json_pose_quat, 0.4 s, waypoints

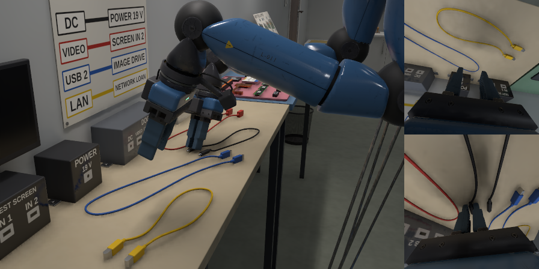R 504 -84 17, 14 36 -92, -93 36 0, 12. L 464 240 132, 38 1 -92, -2 100 0, 40. Base. Camera 164 863 389, 30 -90 -33, -95 -32 0
{"right": {"position": [0.504, -0.084, 0.017], "rotation": [0.163, -0.552, 0.810, 0.112], "gripper": 0.012}, "left": {"position": [0.464, 0.240, 0.132], "rotation": [0.194, -0.012, 0.981, 0.003], "gripper": 0.040}, "base": [0.000, 0.000, 0.000]}

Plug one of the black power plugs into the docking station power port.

{"right": {"position": [0.504, -0.084, 0.024], "gripper": 0.000}}
